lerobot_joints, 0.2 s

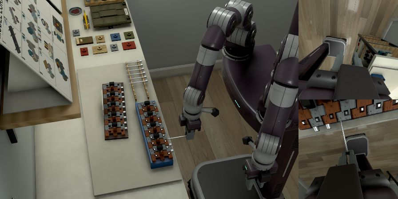R joints -45 31 28 90 0 30 46, 347 101 51, 1 0 -100, -1 -100 0, 11. L joints 55 2 27 120 0 31 34, 221 419 144, 0 -1 -100, 100 -1 0, 30. Torso joints 728. Base. Camera 721 1076 1331, -15 -68 -72, -98 21 0
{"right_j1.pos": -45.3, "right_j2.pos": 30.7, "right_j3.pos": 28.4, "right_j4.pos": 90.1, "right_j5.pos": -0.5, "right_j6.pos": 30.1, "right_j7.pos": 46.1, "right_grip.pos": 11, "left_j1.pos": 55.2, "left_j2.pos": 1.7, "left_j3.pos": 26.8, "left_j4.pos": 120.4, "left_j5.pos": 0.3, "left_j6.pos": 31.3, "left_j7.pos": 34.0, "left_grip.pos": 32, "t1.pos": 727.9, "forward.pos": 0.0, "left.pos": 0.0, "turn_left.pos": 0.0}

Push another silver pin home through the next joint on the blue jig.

{"right_j1.pos": -44.6, "right_j2.pos": 31.6, "right_j3.pos": 27.9, "right_j4.pos": 89.0, "right_j5.pos": -0.5, "right_j6.pos": 30.9, "right_j7.pos": 45.3, "right_grip.pos": 0, "left_j1.pos": 55.1, "left_j2.pos": 1.7, "left_j3.pos": 26.8, "left_j4.pos": 120.4, "left_j5.pos": 0.3, "left_j6.pos": 31.3, "left_j7.pos": 34.0, "left_grip.pos": 32, "t1.pos": 727.9, "forward.pos": 0.0, "left.pos": -0.1, "turn_left.pos": 0.0}
